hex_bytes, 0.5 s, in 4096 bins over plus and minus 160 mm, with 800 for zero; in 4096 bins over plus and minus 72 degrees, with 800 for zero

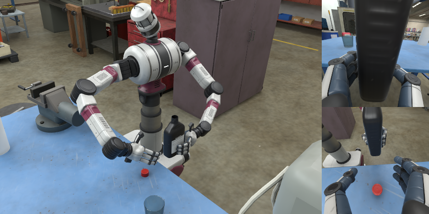R -45 879 1064, 61 56 57, 68 -1 -73, 87, tips 0 -53 145, 23 52 146, 0 52 147, -23 51 147. L 82 929 1181, -73 0 -68, -68 0 73, 50, tips 0 34 145, 23 -34 146, 0 -34 146, -23 -34 146. Camera 1902, 1 51 86, 100 -1 0

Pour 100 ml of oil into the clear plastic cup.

9FF80F961804B287FE4CE8008008008008008008008008008008008008007FE7FE800800800B84800800800800800800800800800800800800
